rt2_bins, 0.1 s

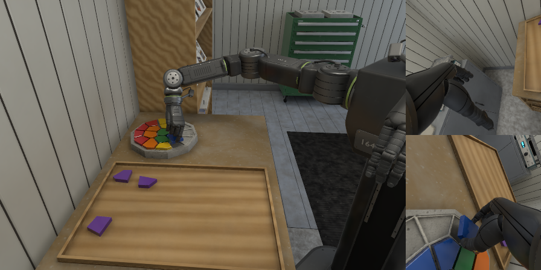R 361 -611 66, 12 -20 -97, 33 93 -15, 22, tips 13 15 104, 12 61 105, 6 38 53, -8 35 47, -18 35 43. L 409 43 340, 0 0 -100, -100 0 0, 81, tips 13 10 103, 18 -89 104, 3 -90 105, -11 -90 102, -24 -88 86. Base. Camera 838 131 586, -54 -67 -51, -77 64 -1

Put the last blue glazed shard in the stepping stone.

0 128 129 127 128 128 128 232 128 128 128 128 128 128 128 128 128 128 128 128 128 128 128 128 128 128 128 128 128 0 128 128 128 128 128 128 128 128 128 128 128 128 128 128 128 128 128 128
